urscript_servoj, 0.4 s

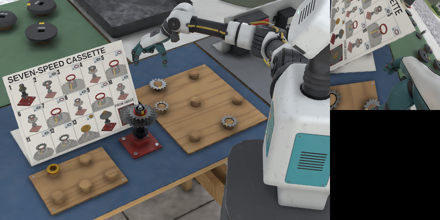R joints 6 68 76 79 -55 -19, 432 -628 154, 0 1 -100, 100 3 0, 83, tips 15 -2 124, 23 96 126, 6 96 125, -10 40 66, -21 39 60. Torso joints 430. Base. Camera 226 955 1296, 7 -76 -65, -99 -12 3
servoj([0.0987, 1.1891, 1.3248, 1.3738, -0.9525, -0.3237])
rq_move(35)
set_thumb([0.015, -0.002, 0.124])
set_index([0.023, 0.096, 0.126])
set_middle([0.006, 0.096, 0.125])
set_ring([-0.010, 0.040, 0.066])
set_little([-0.021, 0.039, 0.060])
set_torso([0.430])
set_base([0.000, 0.000, 0.0000])

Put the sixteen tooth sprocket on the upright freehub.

servoj([0.0207, 1.0801, 1.3123, 0.9056, -0.8337, 0.3061])
set_index([0.023, 0.096, 0.125])
set_base([0.000, 0.000, 0.0002])
